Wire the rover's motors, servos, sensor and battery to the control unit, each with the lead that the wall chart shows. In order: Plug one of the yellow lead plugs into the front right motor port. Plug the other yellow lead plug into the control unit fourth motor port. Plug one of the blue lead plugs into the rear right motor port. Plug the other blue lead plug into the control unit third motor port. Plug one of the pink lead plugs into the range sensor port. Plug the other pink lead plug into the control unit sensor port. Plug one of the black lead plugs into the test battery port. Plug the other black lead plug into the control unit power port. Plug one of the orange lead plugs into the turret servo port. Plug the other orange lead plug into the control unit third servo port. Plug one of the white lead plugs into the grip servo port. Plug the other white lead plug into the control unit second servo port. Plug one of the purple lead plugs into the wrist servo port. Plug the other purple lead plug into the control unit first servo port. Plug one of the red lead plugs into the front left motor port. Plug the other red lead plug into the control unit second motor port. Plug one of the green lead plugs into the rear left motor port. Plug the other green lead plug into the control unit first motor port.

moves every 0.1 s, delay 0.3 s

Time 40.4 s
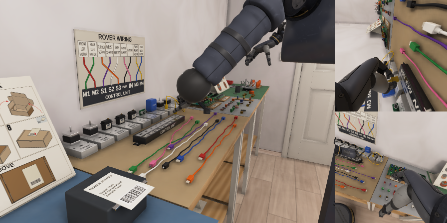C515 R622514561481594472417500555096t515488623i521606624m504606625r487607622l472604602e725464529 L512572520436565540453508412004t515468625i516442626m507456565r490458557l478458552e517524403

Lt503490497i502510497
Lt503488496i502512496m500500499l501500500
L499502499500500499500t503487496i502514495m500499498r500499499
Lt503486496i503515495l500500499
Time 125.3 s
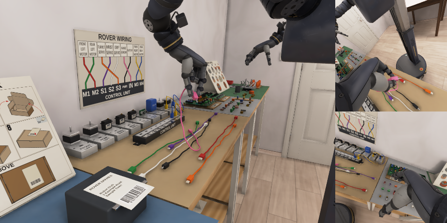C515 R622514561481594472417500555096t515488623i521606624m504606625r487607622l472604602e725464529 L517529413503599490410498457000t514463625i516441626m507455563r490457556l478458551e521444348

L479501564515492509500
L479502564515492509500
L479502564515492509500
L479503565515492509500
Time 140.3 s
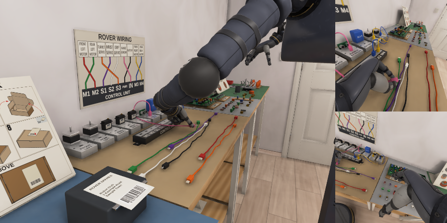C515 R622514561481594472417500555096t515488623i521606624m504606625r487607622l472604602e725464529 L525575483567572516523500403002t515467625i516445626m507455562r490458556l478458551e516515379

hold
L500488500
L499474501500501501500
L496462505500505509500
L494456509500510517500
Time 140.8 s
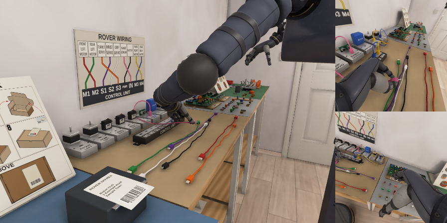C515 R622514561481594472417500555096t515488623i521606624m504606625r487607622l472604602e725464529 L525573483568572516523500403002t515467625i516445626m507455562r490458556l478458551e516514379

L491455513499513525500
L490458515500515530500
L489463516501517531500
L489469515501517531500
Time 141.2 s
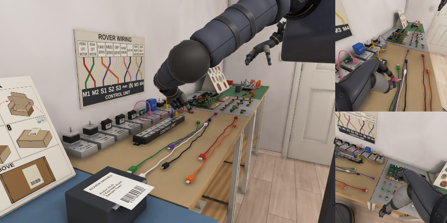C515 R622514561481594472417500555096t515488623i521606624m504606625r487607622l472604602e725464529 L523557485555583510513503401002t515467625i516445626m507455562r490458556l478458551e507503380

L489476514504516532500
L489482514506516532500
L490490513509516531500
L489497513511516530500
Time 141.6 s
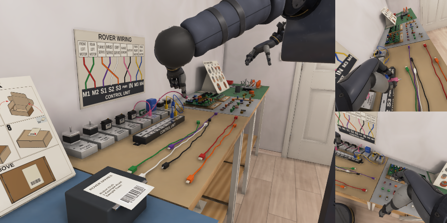C515 R622514561481594472417500555096t515488623i521606624m504606625r487607622l472604602e725464529 L517543491514599503487505401002t515467625i516445626m507455562r490458556l478458551e502499388

L489505511513517529500
L488513511515517528500
L488526511515516527500
L488538510514514525500
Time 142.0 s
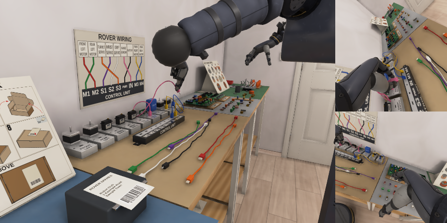C515 R622514561481594472417500555096t515488623i521606624m504606625r487607622l472604602e725464529 L511539497476596515465506407002t515467625i516445626m507455562r490458556l478458551e501499389

L493547506509509517500
L497549502504504508500
L500542500
L500531500501501500500
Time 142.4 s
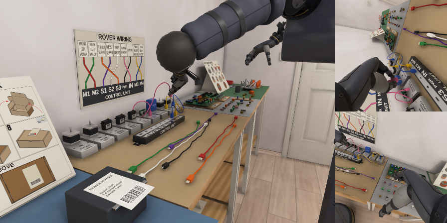C515 R622514561481594472417500555096t515488623i521606624m504606625r487607622l472604602e725464529 L504551503447572545440505420002t515467625i516445626m507455562r490458556l478458551e506506385

L500518500
L500509500
L500504500
hold
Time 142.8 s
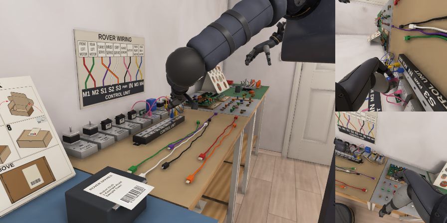C515 R622514561481594472417500555096t515488623i521606624m504606625r487607622l472604602e725464529 L504567504445569548438505422002t515467625i516445626m507455562r490458556l478458551e510512387

hold
hold
hold
hold
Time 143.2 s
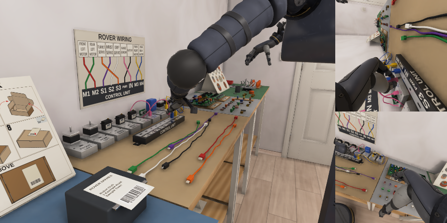C515 R622514561481594472417500555096t515488623i521606624m504606625r487607622l472604602e725464529 L504568504445569548438505422002t515467625i516445626m507455562r490458556l478458551e510512387

L499499499
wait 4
L501502499498499499500
L501505499497500498500
L501505499
L499505499
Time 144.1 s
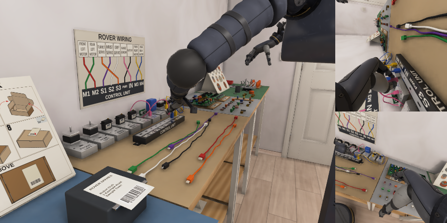C515 R622514561481594472417500555096t515488623i521606624m504606625r487607622l472604602e725464529 L504569503446570547438504421002t515467625i516445626m507455562r490458556l478458551e510512387

L500504499
L500503500501500499500
L500503499
L499503499501500499500
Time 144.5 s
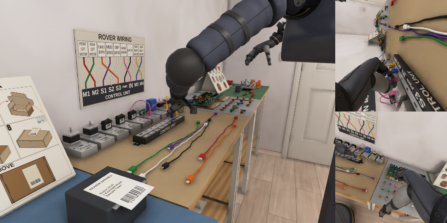C515 R622514561481594472417500555096t515488623i521606624m504606625r487607622l472604602e725464529 L504571503447571546438504422002t515467625i516445626m507455562r490458556l478458551e510512387

L499502499501500499500
Lt503482494r499499500
hold
hold
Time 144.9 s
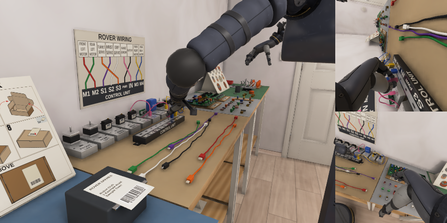C515 R623514561481594472417500555096t515488623i521606624m504606625r487607622l472604602e725464529 L504571503448571547438506422002t514467625i516445626m507455562r490458556l478458551e510512387

L499504499501499499500t504474490i505526488m500500501l500501501
L499505499502498499500t505463482i508537479
L499507498502498498500i508537478
L498508498501499498500t506463482i508538478
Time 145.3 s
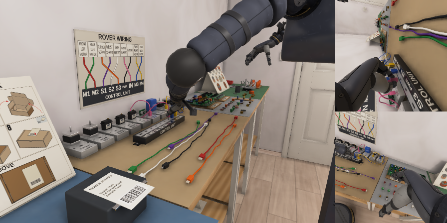C515 R622514561481594472417500555096t515488623i521606624m504606625r487607622l472604602e725464529 L504571503448571548438507422002t515467625i516445626m507455563r490457556l478458551e510512387

Lt508464482i508538478l501499500
hold
hold
L498505499t509469485i508536480m500500499
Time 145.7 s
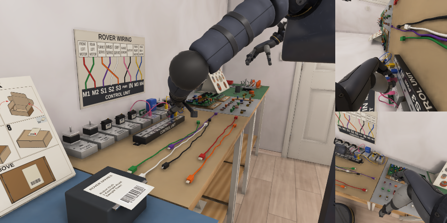C515 R623514561481594472417500555096t515488623i521606624m504606625r487607622l472604602e725464529 L504572503449570549440511421000t512465624i516444626m507455563r490457556l478459551e511513386

L498503499497500501500t508474489i506532484
L499500500496501502500t508477491i506528487r500500499
L499498501496501503500t507479493i505526489
L500496501497501502500t505480493i504524490
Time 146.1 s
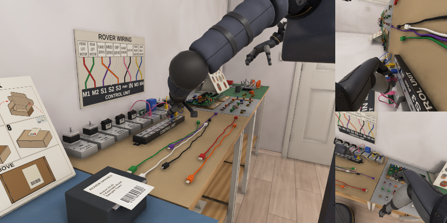C515 R623514561481594472417500555096t515488623i521606624m504606625r487607622l472604602e725464529 L504572503449570549440511421000t513465624i516444626m507455563r490457556l478458551e511513386

L501493501498501501500t504481493i504522491
L501491501498500501500t502480493i503520491
L501492500t502482494i503520492
L500495500499500501500
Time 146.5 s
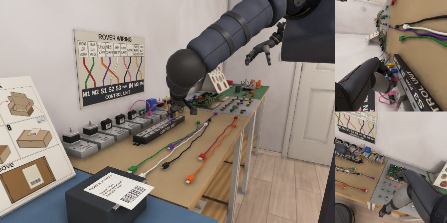C515 R622514561481594472417500555096t515488623i521606624m504606625r487607622l472604602e725464529 L504571503447571546438505422002t517467625i517445626m507455562r490457556l478458551e510512387

Li503519493
Lt501483495
hold
hold
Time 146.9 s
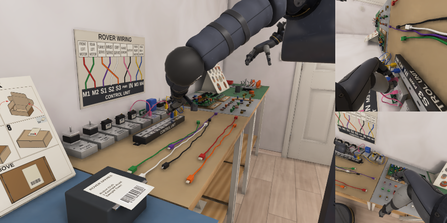C515 R622514561481594472417500555096t515488623i521606624m504606625r487607622l472604602e725464529 L504568503446571545438502421002t517467625i516445626m507455562r490457556l478458551e509511387

Li503518493
L500501500501500501500
L500505500502500502500
L501508500502500503500
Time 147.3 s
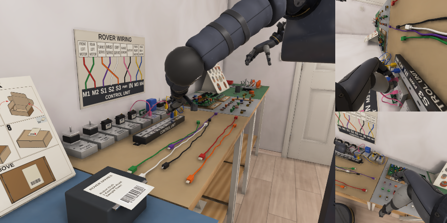C515 R622514561481594472417500555096t515488623i521606624m504606625r487607622l472604602e725464529 L504568503446571545438502422002t517468625i516445626m507455562r490457556l478458551e509511387

L501507500
L500505500
L499504500501500500500
L500504499
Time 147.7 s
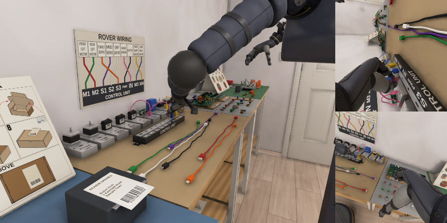C515 R622514561481594472417500555096t515488623i521606624m504606625r487607622l472604602e725464529 L504570503444569546438502422002t517468625i516445626m507455562r490457556l478458551e511513387

L500503499502500499500
L499503499
L499503499
hold
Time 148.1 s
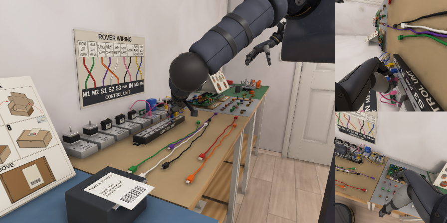C515 R622514561481594472417500555096t515488623i521606624m504606625r487607622l472604602e725464529 L504571503444568548438504422002t516468625i516445626m507455562r490457556l478458551e512514386

Lt499483495
hold
hold
L500501500499499500500t500479493i504522491m500500501
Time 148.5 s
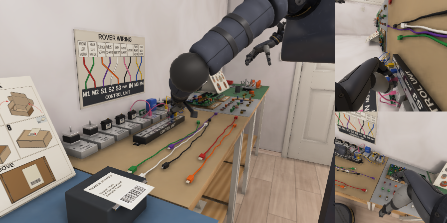C515 R622514561481594472417500555096t515488623i521606624m504606625r487607622l472604602e725464529 L504572503444568548438505422002t517467625i516445626m507455562r490457556l478458551e512514386

L499502500498499501500t502468486i506532483r500500501l500501500
L499503501t503462482i508537478
L498503501498499501500i508538477
L498503500499496500500r500500499
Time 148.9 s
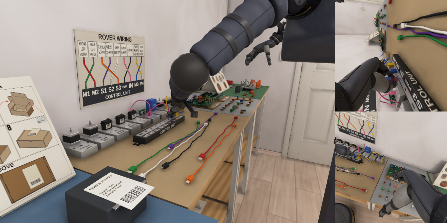C515 R622514561481594472417500555096t515488623i521606624m504606625r487607622l472604602e725464529 L504572503444568547439504421002t516467625i516445626m507455563r490457556l478458551e512515387

L498502499501495499500t504462481l500499500
L499503497501502499500
L499503496500509500500
L500502498499505501500
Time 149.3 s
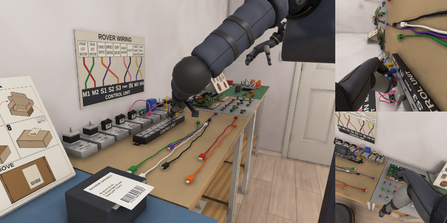C515 R623514561481594472417500555096t515488623i521606624m504606625r487607622l472604602e725464529 L504572503442568544442504419001t516467625i516446626m507455563r490457556l478459551e515517387

L501502499498497502500
L501502501497493502500t504464482m500500499
L500502501497494502500
L498502501497502502500
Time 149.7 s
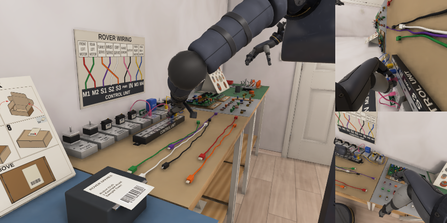C515 R622514561481594472417500555096t515488623i521606624m504606625r487607622l472604602e725464529 L504573503444568547438503422001t515466625i516445626m507455563r490457556l478458551e512515387

L496502500499509501500
L495502500501505499500
L496503499502497498500
L498503497501495498500
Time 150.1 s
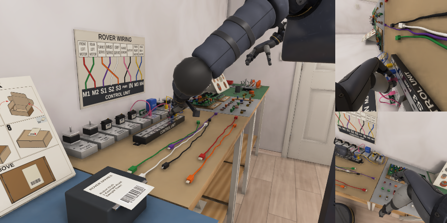C515 R623514561481594472417500555096t515488623i521606624m504606625r487607622l472604602e725464529 L504573504443568546437499423001t515466625i516445626m507455562r490457556l478458551e511514388

L499502497501497499500
hold
hold
L498503498500499500500
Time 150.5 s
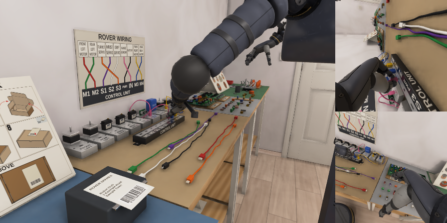C515 R623514561481594472417500555096t515488623i521606624m504606625r487607622l472604602e725464529 L504573503443568546439502421001t516466625i516445626m507455562r490457556l478458551e513516387

L498505498500498500500
L498507498500497500500
L498508498499497500500
L497509498499497500500
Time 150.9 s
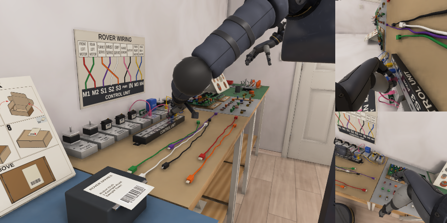C515 R623514561481594472417500555096t515488623i521606624m504606625r487607622l472604602e725464529 L504573503443568546440503420001t515466625i516445626m507455562r490457556l478458551e514516387

L497510498
L497510497498498500500
hold
Lt507466483
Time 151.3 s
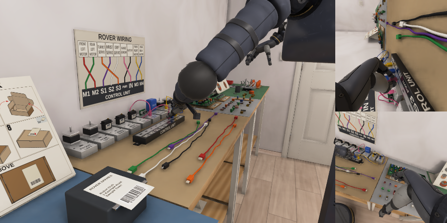C515 R623514561481594472417500555096t515488623i521606624m504606625r487607622l472604602e725464529 L504574503441567545443504418001t514465624i516445626m507455562r490457556l478458551e517519387

hold
hold
L497506499498497500500
L498505500498494500500
L497505500498494500500
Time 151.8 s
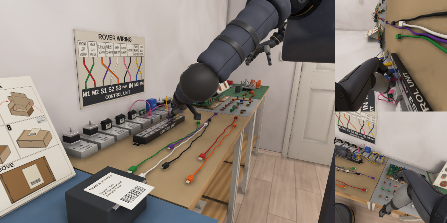C515 R623514561481594472417500555096t515488623i521606624m504606625r487607622l472604602e725464529 L504574503440567544444504417000t513465624i516444627m507455562r490457556l478458551e518520387

L496505500
L495505498500499499500
L496505497502500498500
L497505496
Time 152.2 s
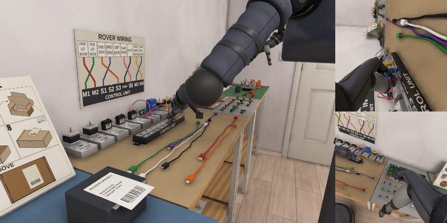C515 R623514561481594472417500555096t515488623i521606624m504606625r487607622l472604602e725464529 L504574503438568539449503414000t514465624i516444627m507455562r490457556l478458551e521524387

L498505496
L499505497497499501500t508466484
L500505498496499502500
L500505499495500503500
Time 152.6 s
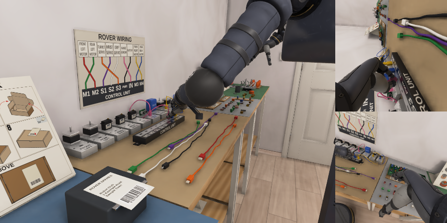C515 R623514561481594472417500555096t515488623i521606624m504606625r487607622l472604602e725464529 L504574503439568541449506414000t514465624i516444627m507455562r490457556l478458551e521523386

L499505500495500502500
L498505500
L497505500
L496505499500500499500
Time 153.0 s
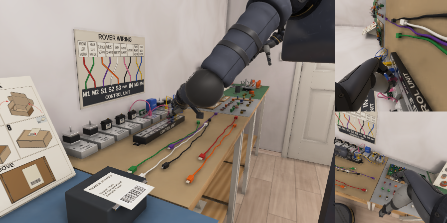C515 R623514561481594472417500555096t515488623i521606624m504606625r487607622l472604602e725464529 L504574503437568538449501414001t514465624i516444627m507455562r490457556l478458551e521524387

L495505498502500498500
L496505497
L498506497
L498508497500499499500
